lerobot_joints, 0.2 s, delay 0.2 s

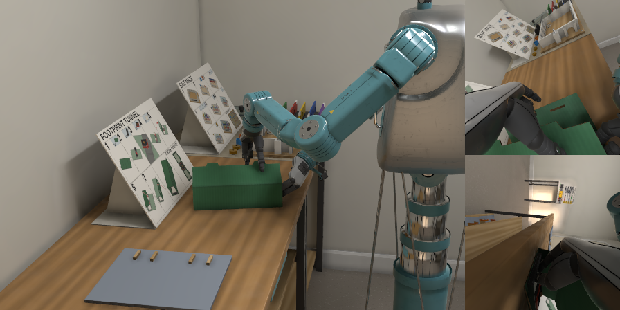R joints 40 5 -83 72 15 -10 -36, 425 164 16, 72 34 -61, -34 93 13, 0, tips 12 40 123, 16 58 125, 7 43 72. L joints 44 26 -46 90 47 -75 -3, 501 126 93, -13 13 -98, -70 69 18, 70, tips 14 12 122, 16 -103 124, 6 -44 74. Torso joints 371. Base. Camera -154 1827 733, 37 -87 -32, -92 -38 -3
{"right_j1.pos": 39.8, "right_j2.pos": 5.5, "right_j3.pos": -82.8, "right_j4.pos": 72.4, "right_j5.pos": 15.2, "right_j6.pos": -10.5, "right_j7.pos": -35.9, "right_grip.pos": 0, "right_thumb_x.pos": 12.3, "right_thumb_y.pos": 39.6, "right_thumb_z.pos": 123.5, "right_index_x.pos": 15.7, "right_index_y.pos": 58.3, "right_index_z.pos": 125.5, "right_middle_x.pos": 6.8, "right_middle_y.pos": 43.1, "right_middle_z.pos": 72.3, "left_j1.pos": 44.3, "left_j2.pos": 25.9, "left_j3.pos": -46.3, "left_j4.pos": 90.0, "left_j5.pos": 46.6, "left_j6.pos": -74.7, "left_j7.pos": -3.4, "left_grip.pos": 73, "left_thumb_x.pos": 14.4, "left_thumb_y.pos": 11.6, "left_thumb_z.pos": 122.1, "left_index_x.pos": 15.7, "left_index_y.pos": -103.3, "left_index_z.pos": 124.2, "left_middle_x.pos": 6.3, "left_middle_y.pos": -43.7, "left_middle_z.pos": 74.1, "t1.pos": 371.4, "forward.pos": 0.0, "left.pos": 0.0, "turn_left.pos": 0.0}

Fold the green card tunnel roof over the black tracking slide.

{"right_j1.pos": 39.7, "right_j2.pos": 4.8, "right_j3.pos": -83.1, "right_j4.pos": 71.1, "right_j5.pos": 15.2, "right_j6.pos": -11.0, "right_j7.pos": -35.9, "right_grip.pos": 0, "right_thumb_x.pos": 14.7, "right_thumb_y.pos": 36.6, "right_thumb_z.pos": 124.5, "right_index_x.pos": 16.0, "right_index_y.pos": 57.4, "right_index_z.pos": 125.3, "right_middle_x.pos": 6.6, "right_middle_y.pos": 43.9, "right_middle_z.pos": 73.5, "left_j1.pos": 46.5, "left_j2.pos": 20.1, "left_j3.pos": -48.0, "left_j4.pos": 80.1, "left_j5.pos": 40.4, "left_j6.pos": -78.0, "left_j7.pos": 5.9, "left_grip.pos": 66, "left_thumb_x.pos": 16.4, "left_thumb_y.pos": 5.3, "left_thumb_z.pos": 123.4, "left_index_x.pos": 15.8, "left_index_y.pos": -102.9, "left_index_z.pos": 124.8, "left_middle_x.pos": 6.3, "left_middle_y.pos": -43.7, "left_middle_z.pos": 74.3, "t1.pos": 371.0, "forward.pos": 0.0, "left.pos": 0.0, "turn_left.pos": 0.0}
